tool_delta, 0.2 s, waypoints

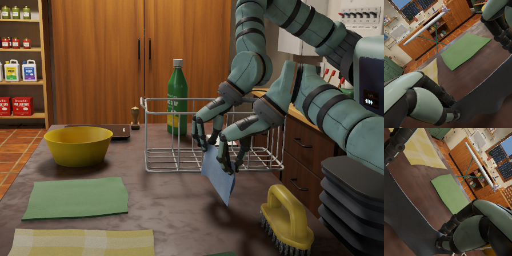R 37 271 940, -6 99 10, -94 -3 -33, 0, tips 12 31 105, 18 42 105, 3 39 106. L 84 273 806, -7 99 15, 97 3 25, 0, tips 12 -31 105, 18 -43 106, 3 -43 106. Camera 370, 1 24 97, 100 -2 0

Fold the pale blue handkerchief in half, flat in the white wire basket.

R494501453501496500500t501508498i499496498m501498499 L507499459500504500500t501492498i500504498m500502499
